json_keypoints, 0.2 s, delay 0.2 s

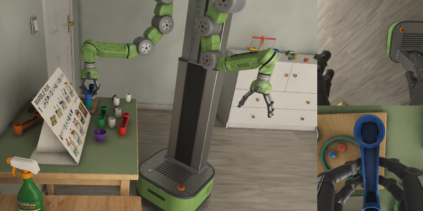R 453 -366 79, 0 -1 -100, -66 75 0, 18, tips 18 -16 146, 18 18 146, -18 18 146, -18 -16 146. L 121 447 164, 0 0 -100, 0 -100 0, 126, tips 18 74 147, 18 -74 147, -18 -74 147, -18 74 147. Base. Camera 1406 772 688, -75 -52 -41, -60 79 9
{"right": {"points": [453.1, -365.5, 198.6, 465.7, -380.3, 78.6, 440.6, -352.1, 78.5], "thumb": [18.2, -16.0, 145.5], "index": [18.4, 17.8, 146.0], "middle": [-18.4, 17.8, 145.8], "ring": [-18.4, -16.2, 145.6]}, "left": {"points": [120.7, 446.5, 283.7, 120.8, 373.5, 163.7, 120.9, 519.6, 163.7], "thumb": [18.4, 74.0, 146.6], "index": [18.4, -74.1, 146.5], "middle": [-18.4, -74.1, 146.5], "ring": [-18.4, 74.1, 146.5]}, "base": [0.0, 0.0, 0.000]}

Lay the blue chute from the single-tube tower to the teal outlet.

{"right": {"points": [450.6, -364.6, 183.2, 458.0, -373.1, 63.2, 442.8, -356.2, 63.2], "thumb": [18.1, 15.5, 127.7], "index": [18.4, -26.5, 116.9], "middle": [-18.4, -26.3, 117.6], "ring": [-18.4, 26.3, 117.9]}, "left": {"points": [120.2, 446.5, 283.7, 120.2, 373.6, 163.7, 120.3, 519.7, 163.8]}}
